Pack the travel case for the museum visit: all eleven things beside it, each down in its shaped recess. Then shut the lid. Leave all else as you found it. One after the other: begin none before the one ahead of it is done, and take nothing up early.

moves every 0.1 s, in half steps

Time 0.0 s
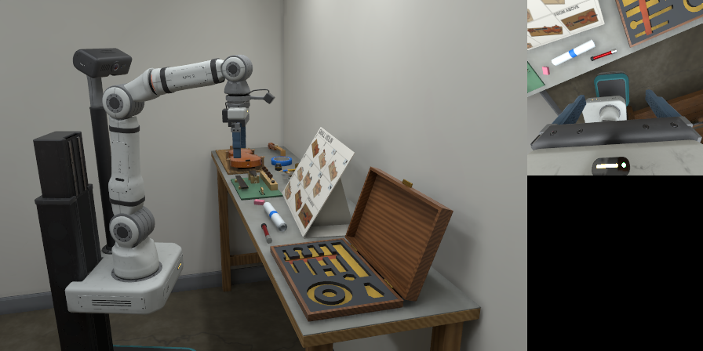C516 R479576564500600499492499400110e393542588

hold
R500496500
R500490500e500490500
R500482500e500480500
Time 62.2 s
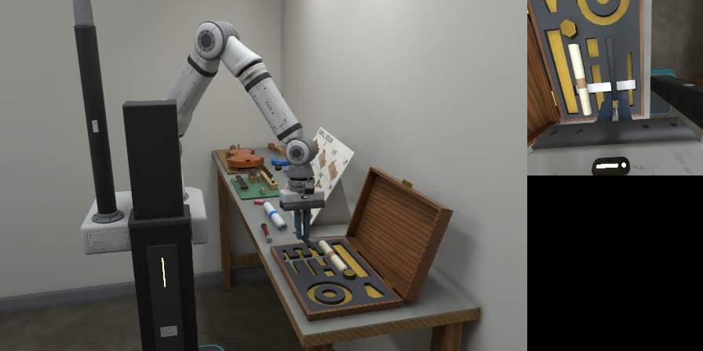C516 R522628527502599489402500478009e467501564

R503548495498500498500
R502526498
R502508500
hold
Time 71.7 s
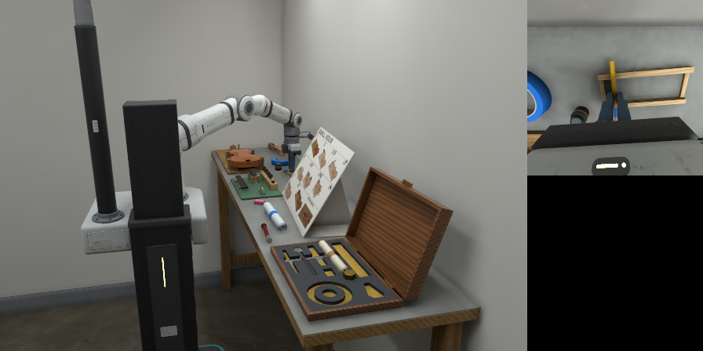C516 R529641743500600500531500405007e474559672

R500442498
R495416483500498500500
R489412463500494500500
R483432435500484500500
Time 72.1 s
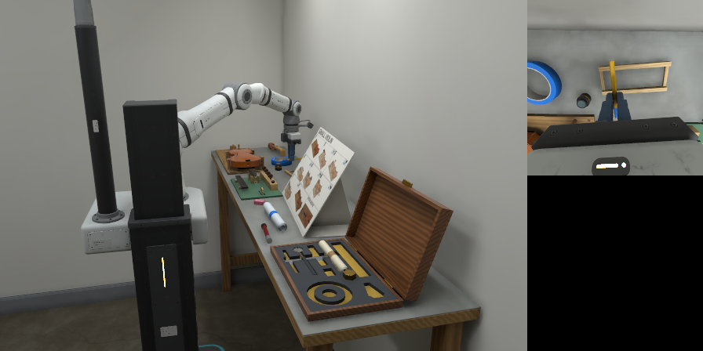C516 R528626740500600501533500406007e472545668

R474464409500472502500
R468486397498468502500
R466494395498468500500
R467498393500466500500
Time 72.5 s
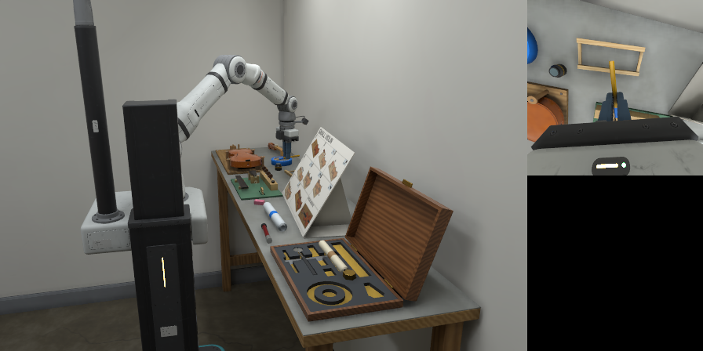C516 R521621719500600500553500415007e467521656

R467498393500466500500
R469498392498466500500
R469500394498466502500
R473500394498468502500
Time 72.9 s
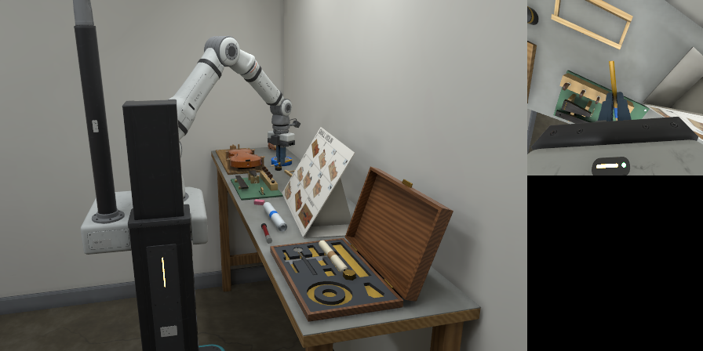C516 R514621696500600501573500432007e462507643

R475498393500468500500
R479498392500468500500
R484498390498470500500
R488500391498476500500
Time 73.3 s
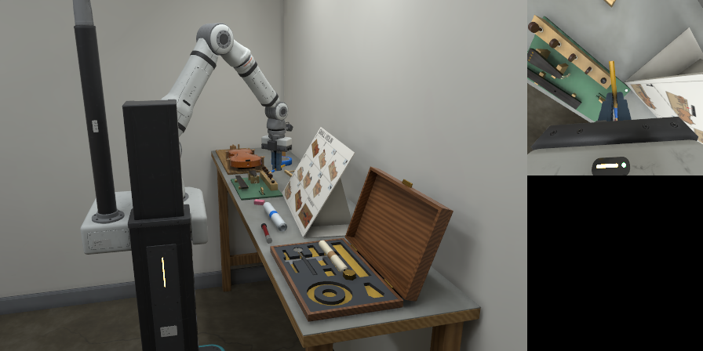C516 R509621675500600501586500449007e458497630

R492500390498482502500
R496498389498484502500
R502500390500486500500
R504500393500486500500
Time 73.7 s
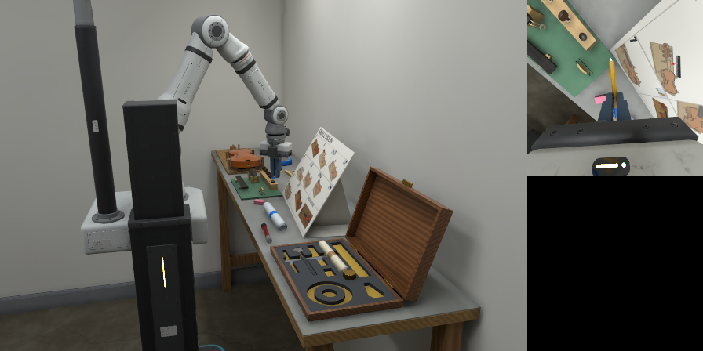C516 R508621648500600501593500463007e456492618

R506498391498484500500
R506498391498484500500
R506500391498484500500
R508500391498486500500
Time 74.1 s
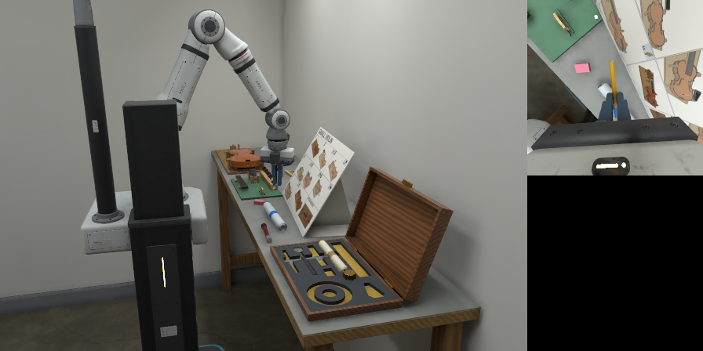C516 R508621627500600501596500473007e454489607

R508500389500486500500
R508500389500484500500
R508500389498484500500
R508498391498484500500
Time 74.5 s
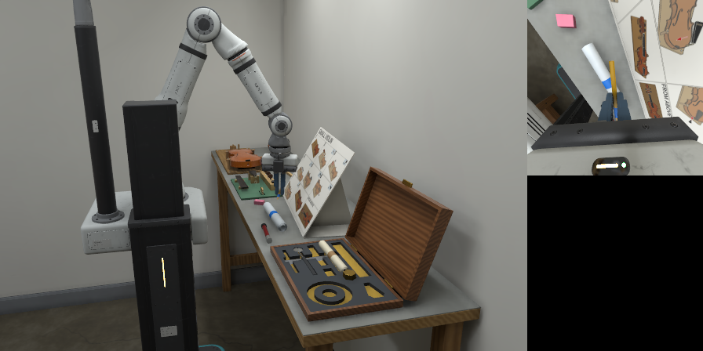C516 R509621603500600501599501484007e454488597

R508498391498486500500
R508500389498486498500
R508500389498484500500
R510500390498484500500
